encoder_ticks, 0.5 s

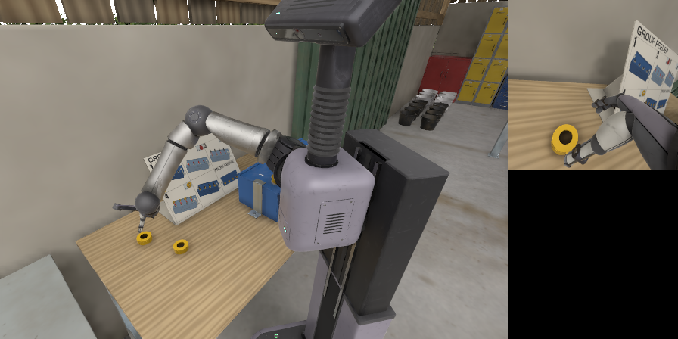R joints 114 32 23 92 73 63 -9, 544 -327 97, 37 -7 -93, -17 -98 0, 81, tips 12 -8 104, 20 86 105, 5 86 105, -8 34 55. Torso joints 805. Base. Camera 274 425 713, -16 -85 -50, -98 18 0
3344,2416,2305,3089,2882,2766,1940,81,12,-8,104,20,86,105,5,86,105,-8,34,55,805,0,0,2048

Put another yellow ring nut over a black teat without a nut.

3260,2402,2297,3042,2823,2703,1973,81,12,-8,104,20,86,105,5,86,105,-8,34,55,805,0,0,2048
